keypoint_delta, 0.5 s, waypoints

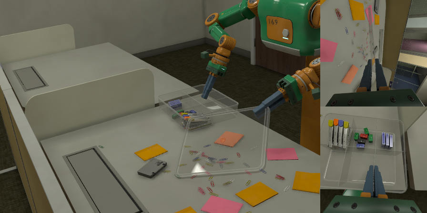R 120 625 1502, -46 87 -20, -40 0 92, 2. L 243 522 1086, -86 45 -23, -38 -88 -28, 9. Camera 668, -4 40 92, 100 10 0

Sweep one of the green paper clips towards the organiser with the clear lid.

R499501500502501495499501503 L528503504499504515496496511
